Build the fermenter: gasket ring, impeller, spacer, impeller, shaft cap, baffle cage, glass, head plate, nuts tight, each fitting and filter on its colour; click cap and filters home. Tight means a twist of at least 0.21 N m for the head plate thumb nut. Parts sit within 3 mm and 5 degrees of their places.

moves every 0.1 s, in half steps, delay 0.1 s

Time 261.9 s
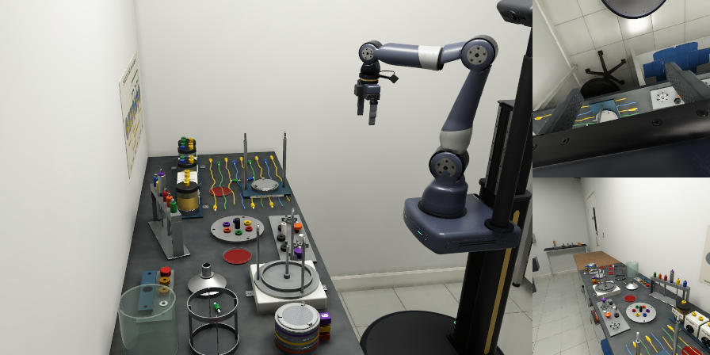C524 R590637685501600499515499401110e663571644

hold
R500494500
R500480500e500482500
R500464500e500464500
R500454500e500456500
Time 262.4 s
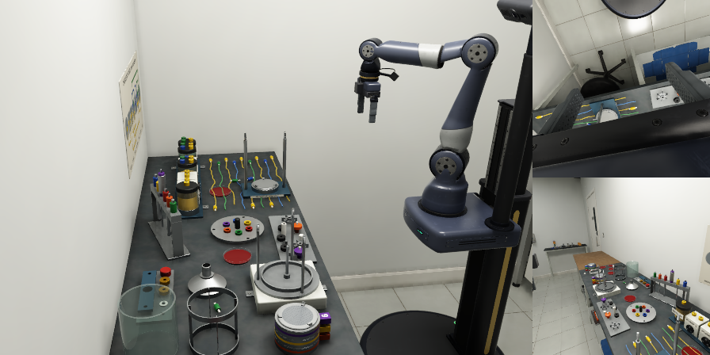C524 R590633685501600500515499401110e663570643

R500452500e500458500
R500456500e500458500
R501468502e498458501
R501484502e498472501
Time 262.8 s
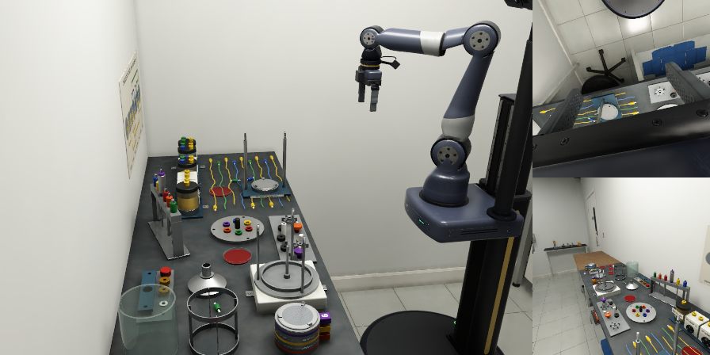C524 R590624684501600500515499401110e664560643

hold
hold
hold
hold
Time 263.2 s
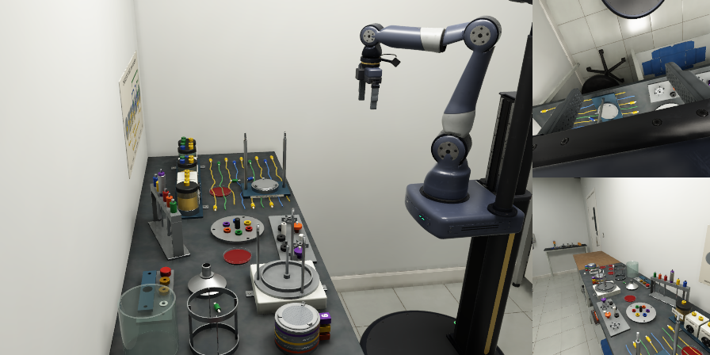C524 R590623685501600499515499401110e663557643

hold
B502504500
B506510500
B511519499
B516527499
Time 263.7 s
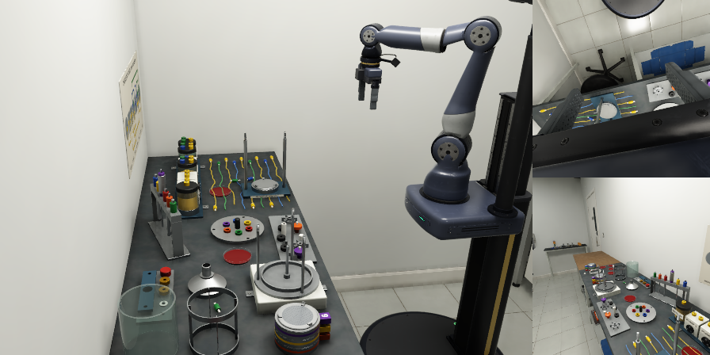C524 R589623682501600499515499401110e663557642

B521534499
B525540499
B528546498
B530551498
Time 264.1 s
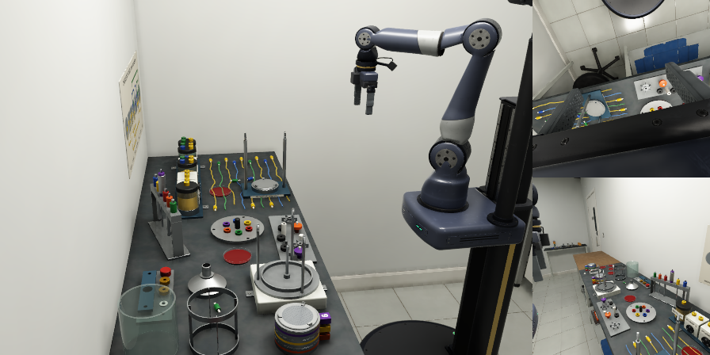C524 R582623666501600499515499401110e656557626

B532554498
B535558498
B536560498
B536560498
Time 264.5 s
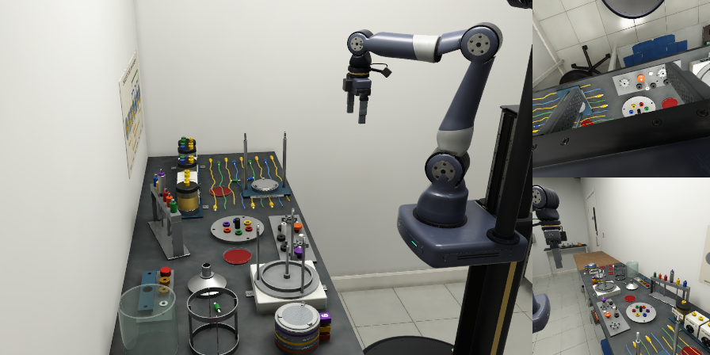C524 R572623640501600499514499401110e646557601

B535558498
B534557498
B533555498
B530551499
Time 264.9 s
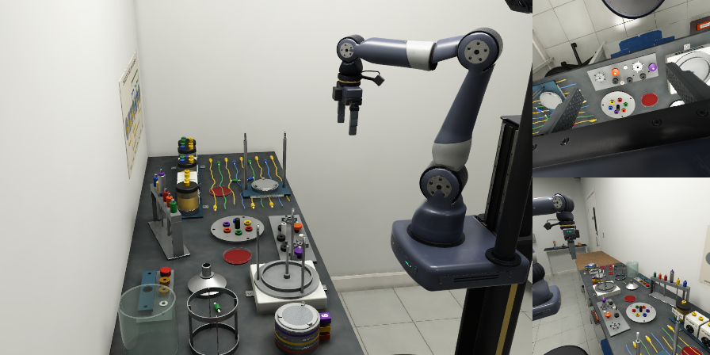C524 R561623613501600499514499401110e635557574

B528546499
B524540499
B520533499
B515525499
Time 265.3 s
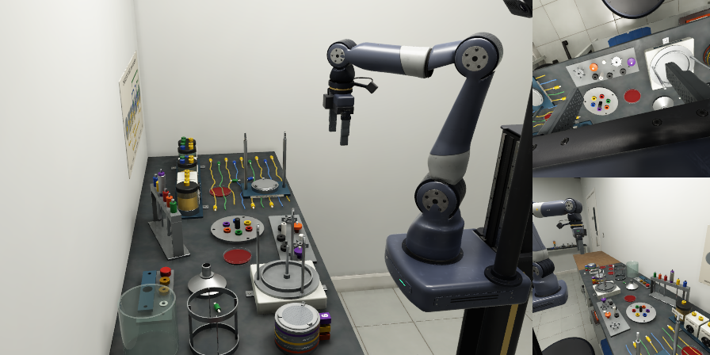C524 R552623592501600500513500401110e626557552

B511518499
B506510499
hold
hold
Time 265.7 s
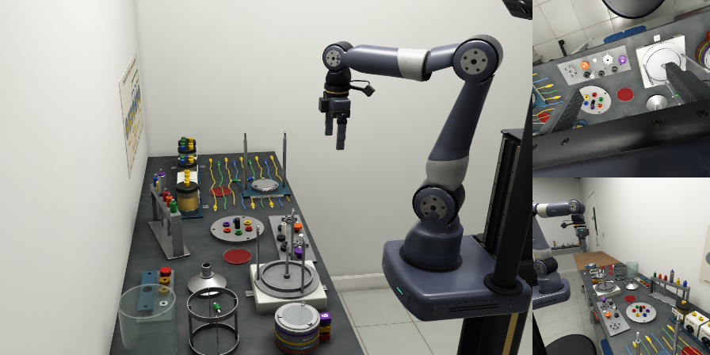C524 R549623585501600500513500401110e622557543

hold
hold
hold
R495496485501500502460
R485494465499502504460
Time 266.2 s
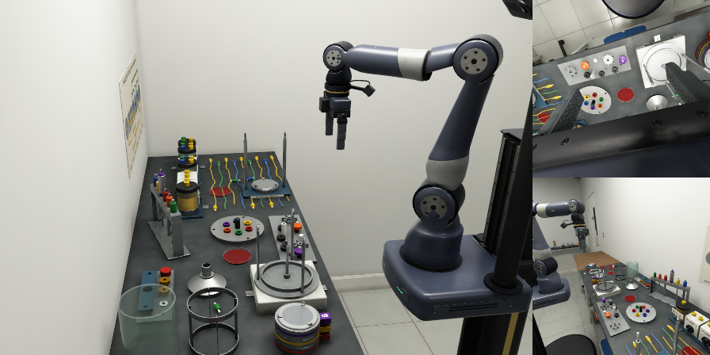C524 R549623586501600499513499401110e622557543

R476504437498504507460
R469520413498504507460
R467534401499504509460
R469540399497504510460
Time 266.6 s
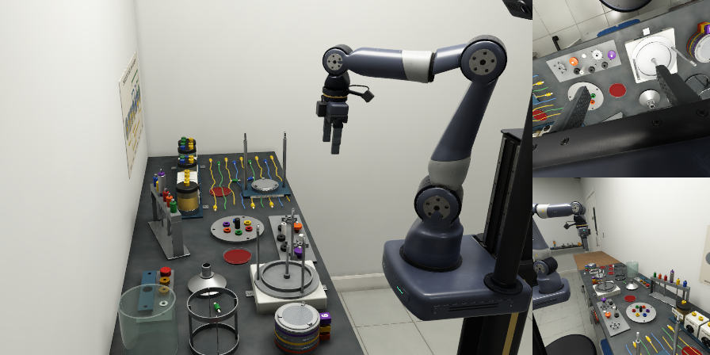C524 R544624573497600499511500401083e625557544

R471542400497504510460
R471544400498504511460
R474546401498504511466
R475548399497504510500
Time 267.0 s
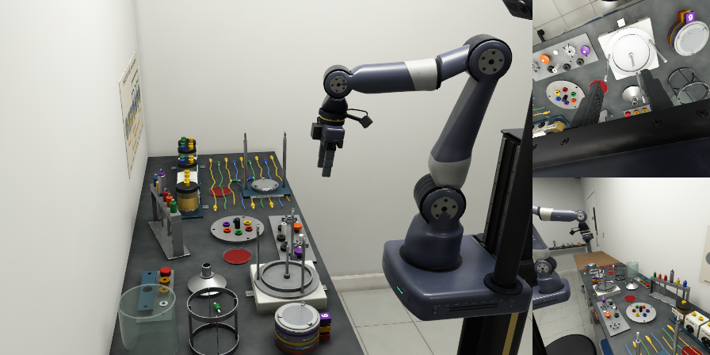C524 R538633552490599499508500400047e627557547

R477550400497504510500
R478550402498504511500
R480552401498504511500
R480552401497504510500
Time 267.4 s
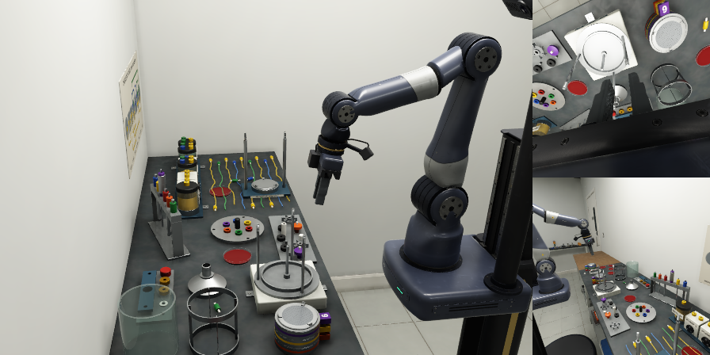C524 R533644530482598499505500400022e621557550

R483554402497504510500
R485554403500504511500
R486554401500506511500
R486554401497506510500
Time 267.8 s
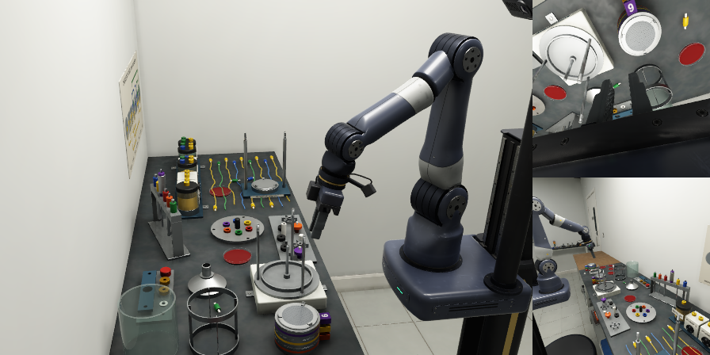C524 R529655509475597500501501400022e608556545

R487556403497504510500
R490558404500504511500
R490558404500504511500
R492558405500504511500
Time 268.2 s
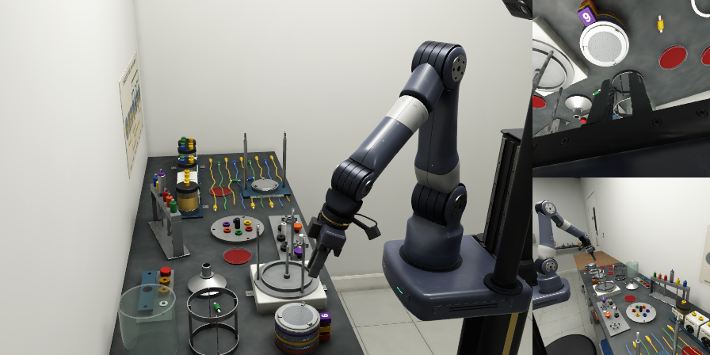C524 R526667488468595501497501400022e595560532

R495558406500504511500
R497560408499504509500
R499562411499504509500
R501564413500504511500
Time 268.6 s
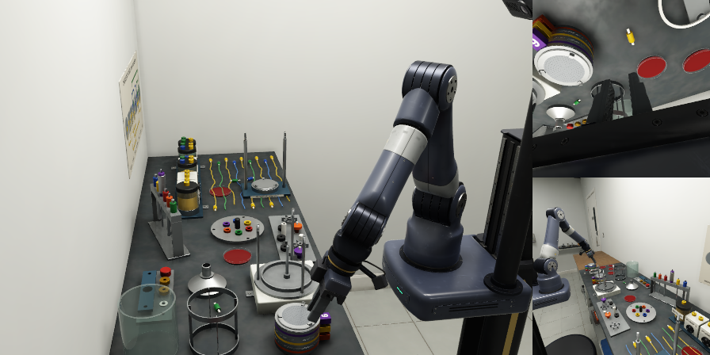C524 R525682464460592503493501400022e585570508

R502566416500504511500
R503568423499504509500
R502558446498502507500
R503542471498502505500
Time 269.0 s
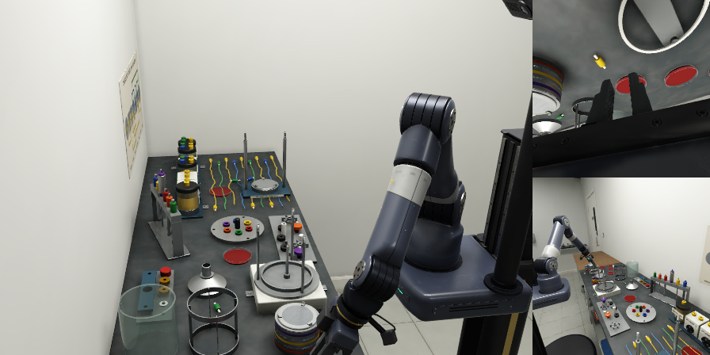C524 R525695448455589505490501400022e582580495

R503522490499500503500
hold
hold
hold
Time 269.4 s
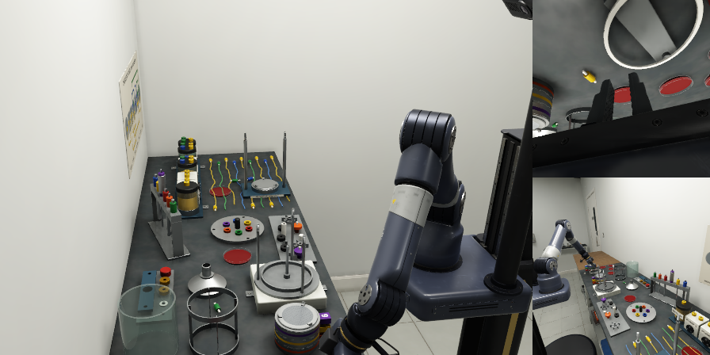C524 R525701444452588505490500401022e581585490

hold
hold
R499496504
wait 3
R502514506
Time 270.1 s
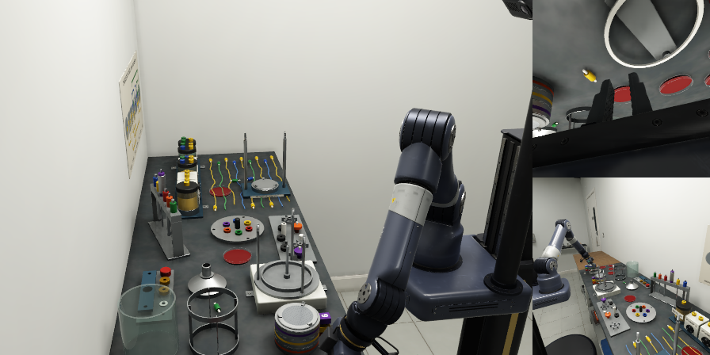C524 R525701445453588505490500401022e581585490

R503530509
R504548511
R501556510
R501550508
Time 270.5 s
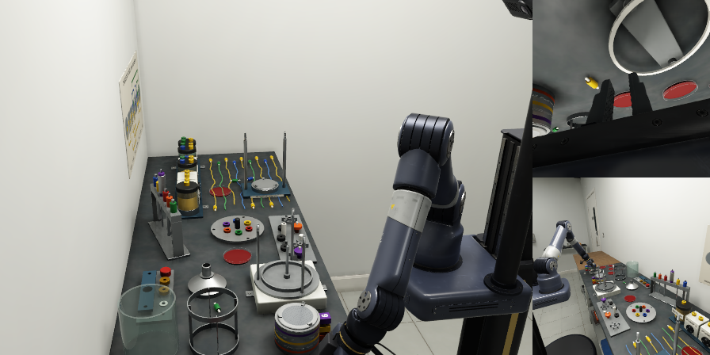C524 R526707446453588505490500401022e580588488

R501534504
R503516501
R501504502
hold
